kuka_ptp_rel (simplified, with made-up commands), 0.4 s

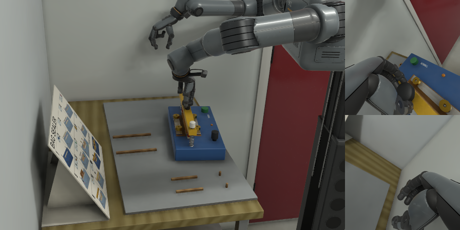R joints 4 70 -8 115 52 -63 31, 559 -401 282, 0 0 -100, 100 -1 0, 34, tips 16 22 124, 26 72 125, 6 72 125, -13 40 67. L joints 81 37 -95 99 109 -35 -42, 464 -75 166, 0 1 -100, 25 97 1, 34, tips 17 -22 123, 26 -73 124, 6 -71 124, -13 -40 64. Torso joints 853. Base. Camera 591 1430 840, -4 -90 -44, -100 3 3

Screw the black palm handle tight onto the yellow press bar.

R: PTP_REL {A1 -0.16, A2 0.06, A3 0.16, A4 0.18, A5 0.00, A6 -0.02, A7 0.07}
R: GRIP(34.2)
L: PTP_REL {A1 -3.95, A2 -14.05, A3 10.94, A4 -21.82, A5 8.31, A6 -34.93, A7 -44.75}
L: GRIP(17.9)
L: SET_thumb({thumb_x 0.3, thumb_y -2.8, thumb_z -0.6})
L: SET_index({index_x 0.0, index_y 3.1, index_z -0.3})
L: SET_middle({middle_x 0.0, middle_y 2.5, middle_z -0.4})
L: SET_ring({ring_x -0.1, ring_y -0.1, ring_z -3.9})
